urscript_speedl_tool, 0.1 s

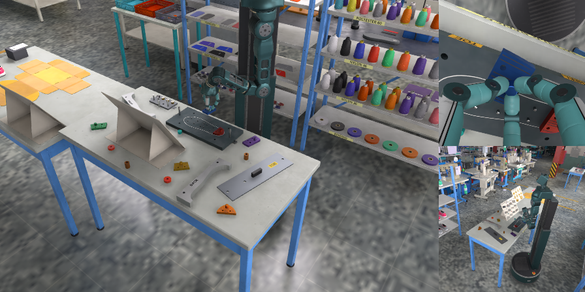R -62 1114 1752, 0 100 0, 69 0 -73, 9, tips 0 -13 152, 10 6 152, -11 7 152. Base. Camera 1204, -1 62 78, 100 1 0

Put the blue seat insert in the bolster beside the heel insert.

speedl(in_tool([0.000, 0.000, 0.000, 0.00, 0.00, 0.00]), a=5)
rq_move(255)
set_thumb([0.000, 0.000, 0.000])
set_index([0.000, 0.000, 0.000])
set_middle([0.000, 0.000, 0.000])
set_base([0.204, 0.003, 0.35])
